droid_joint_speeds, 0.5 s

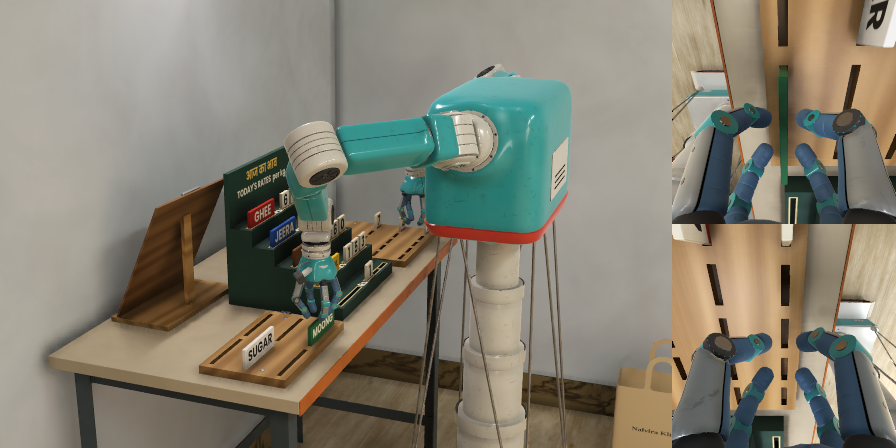R joints 50 83 -78 126 -109 63 102, 315 -366 867, 0 1 -100, -72 69 1, 33, tips 0 -23 123, 23 0 123, 0 24 123, -23 0 123. L joints 73 77 -107 128 -113 54 117, 307 331 858, 0 0 -100, 71 71 0, 33, tips 0 23 123, 23 0 123, 0 -23 123, -24 0 123. Torso joints 503. Base. Camera -454 2049 1618, 37 -88 -29, -92 -38 -1

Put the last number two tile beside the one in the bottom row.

[-0.17, 0.31, 0.00, -0.31, 0.27, -0.30, -0.67, 0.73, 0.000, 0.000, 0.000, 0.000, 0.000, 0.000, 0.000, 0.000, 0.000, 0.000, 0.000, 0.000, 0.00, 0.00, 0.00, 0.00, 0.00, 0.00, 0.00, 0.74, 0.000, 0.000, 0.000, 0.000, 0.000, 0.000, 0.000, 0.000, 0.000, 0.000, 0.000, 0.000, 0.000, 0.000, 0.000, 0.000]
